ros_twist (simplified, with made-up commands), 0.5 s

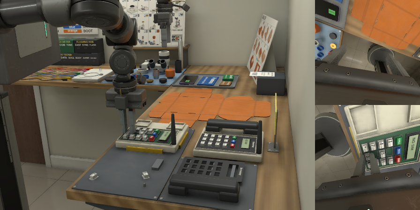R 438 -93 844, 0 0 -100, 99 -15 0, 14. L 494 396 1029, 0 0 -100, 0 -100 0, 110. Base. Camera 691 -1047 1240, -16 94 -31, 99 15 -5

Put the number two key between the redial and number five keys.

right_twist: {linear: {x: -0.012, y: -0.081, z: 0.037}, angular: {x: 0.00, y: 0.00, z: -0.66}}
right_gripper: {position: 0.027}
left_twist: {linear: {x: 0.000, y: 0.000, z: 0.000}, angular: {x: 0.00, y: 0.00, z: 0.00}}
left_gripper: {position: 0.110}
cmd_vel: {linear: {x: 0.000, y: 0.000}, angular: {z: 0.000}}
